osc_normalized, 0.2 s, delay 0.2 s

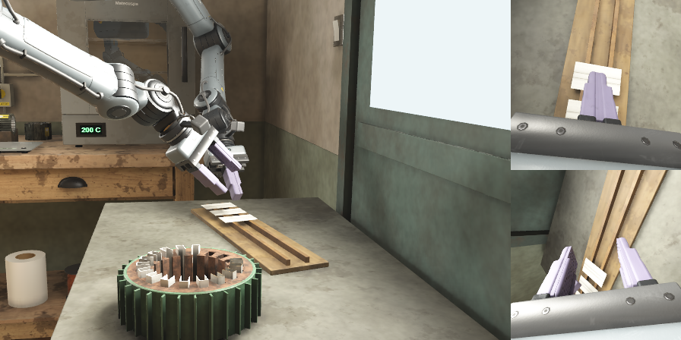R 384 -56 149, 55 44 -71, -17 -77 -61, 53. L 340 115 76, 49 -51 -71, -73 -69 0, 0. Base. Camera 785 -1033 353, -32 93 -18, 94 33 1

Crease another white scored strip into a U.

[-0.084, 0.199, -0.089, -0.220, -0.201, 0.330, -0.13, 0.000, 0.000, 0.000, 0.000, 0.000, 0.000, 1.00, 0.000, 0.000, 0.000]
